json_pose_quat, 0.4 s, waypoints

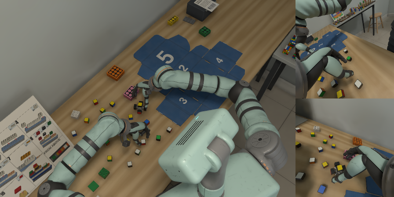R 576 -56 85, -21 36 -91, 98 14 -17, 71, tips 12 -3 105, 20 81 105, 5 81 105. L 412 18 74, -33 -9 -94, -27 96 0, 18, tips 13 -18 105, 13 -60 105, 5 -37 63. Base. Camera -49 246 1185, 47 -26 -84, -49 -87 -1
{"right": {"position": [0.576, -0.056, 0.085], "rotation": [0.204, -0.654, -0.726, -0.067], "gripper": 0.071, "thumb": [0.012, -0.003, 0.105], "index": [0.020, 0.081, 0.105], "middle": [0.005, 0.081, 0.105]}, "left": {"position": [0.412, 0.018, 0.074], "rotation": [0.174, 0.135, -0.975, 0.023], "gripper": 0.018, "thumb": [0.013, -0.018, 0.105], "index": [0.013, -0.060, 0.105], "middle": [0.005, -0.037, 0.063]}, "base": [0.000, 0.000, 0.000]}

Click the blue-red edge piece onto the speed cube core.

{"right": {"position": [0.577, -0.057, 0.085], "rotation": [0.298, -0.468, -0.826, -0.101], "index": [0.020, 0.082, 0.105]}, "left": {"rotation": [0.174, 0.135, -0.975, 0.022], "gripper": 0.017, "thumb": [0.012, -0.018, 0.104], "index": [0.012, -0.060, 0.105]}}
